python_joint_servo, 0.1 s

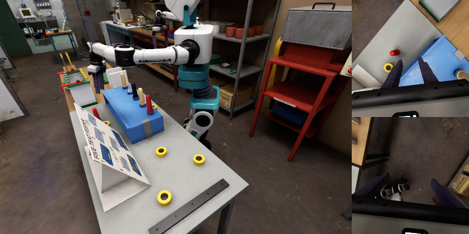R joints 137 75 -121 100 -76 103 53, 400 -440 275, 0 0 -100, -50 -87 0, 128. L joints 99 41 -97 76 -90 83 43, 598 282 184, 18 2 -98, 13 -99 0, 48. Torso joints 359. Base. Camera -101 1141 643, 20 -79 -57, -98 -21 -4
right.servo_j([2.400, 1.307, -2.113, 1.740, -1.332, 1.794, 0.924])
right.gripper.move(0.128)
left.servo_j([1.726, 0.720, -1.692, 1.332, -1.576, 1.445, 0.744])
left.gripper.move(0.048)
torso.move(0.359)
base.move(0.000, 0.000, 0.000)

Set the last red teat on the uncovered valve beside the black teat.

right.servo_j([2.398, 1.307, -2.114, 1.740, -1.332, 1.793, 0.923])
left.servo_j([1.671, 0.785, -1.709, 1.292, -1.643, 1.349, 0.753])
